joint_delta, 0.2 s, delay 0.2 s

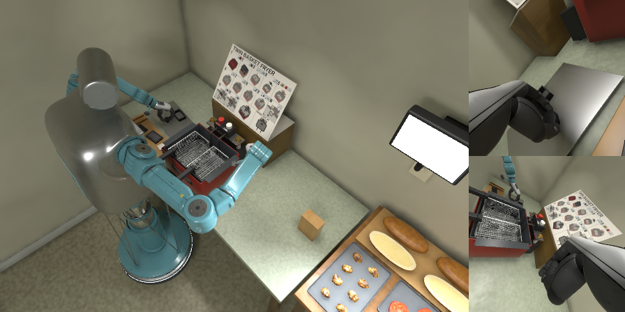R joints 66 91 -56 103 115 -67 -41, 402 -420 1132, 0 0 -100, 64 77 0, 0, tips 21 44 81, 17 48 124, 6 44 75. L joints 63 65 -104 105 20 -30 66, 423 300 842, 0 0 -100, -95 31 1, 25, tips 16 -26 124, 21 -66 125, 4 -67 124. Torso joints 394. Base. Camera -144 -946 2139, 41 47 -78, 75 -66 -1

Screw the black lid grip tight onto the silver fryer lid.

R500500500500500500500500t500500500i500501500m500500500 L523501474482533552438484t500482495i500512497m501506498 B500500500
